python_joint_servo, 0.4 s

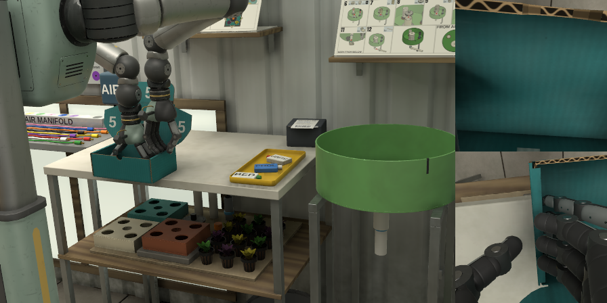R joints 95 25 -115 112 -67 -4 86, 436 -96 911, 0 1 -100, 1 100 1, 12, tips 0 -18 145, 23 12 145, 0 12 145, -23 12 145. L joints 88 7 -121 96 -59 -5 88, 440 15 834, 0 0 -100, 1 100 0, 126, tips 0 93 132, 23 -85 142, 0 -85 142, -23 -86 142. Torso joints 803. Base. Camera -975 -1035 1371, 85 44 -28, 44 -89 -6
right.servo_j([1.654, 0.435, -2.001, 1.955, -1.165, -0.074, 1.497])
right.gripper.move(0.012)
right.move_thumb(0.000, -0.018, 0.145)
right.move_index(0.023, 0.012, 0.145)
right.move_middle(0.000, 0.012, 0.145)
right.move_ring(-0.023, 0.012, 0.145)
left.servo_j([1.541, 0.130, -2.113, 1.677, -1.030, -0.090, 1.527])
left.gripper.move(0.126)
left.move_thumb(0.000, 0.093, 0.132)
left.move_index(0.023, -0.085, 0.142)
left.move_middle(0.000, -0.085, 0.142)
left.move_ring(-0.023, -0.086, 0.142)
torso.move(0.803)
base.move(0.000, 0.000, 0.000)

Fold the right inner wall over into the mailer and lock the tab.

right.servo_j([1.665, 0.439, -2.000, 1.972, -1.189, -0.066, 1.511])
right.gripper.move(0.040)
right.move_thumb(0.000, -0.026, 0.145)
right.move_index(0.023, 0.035, 0.149)
right.move_middle(0.000, 0.034, 0.149)
right.move_ring(-0.023, 0.034, 0.149)
left.servo_j([1.555, 0.125, -2.106, 1.686, -1.052, -0.079, 1.538])
left.move_thumb(0.000, 0.093, 0.131)
left.move_index(0.023, -0.085, 0.143)
left.move_ring(-0.023, -0.085, 0.142)
torso.move(0.801)
